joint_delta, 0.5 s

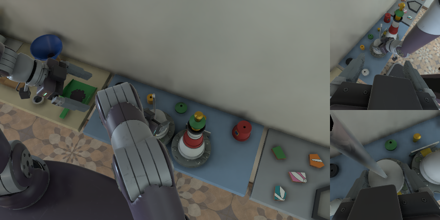R joints -45 58 36 82 60 -41 -5, 457 26 99, 67 -13 -73, -19 -98 0, 81. L joints 34 15 14 135 -113 -51 21, 343 187 363, 31 -66 -69, -90 -43 0, 94. Torso joints 868. Base. Camera 34 -185 1098, 42 17 -89, 39 -92 0

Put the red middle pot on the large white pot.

R497499500502504499500513 L500499500501500500500500 B500500500
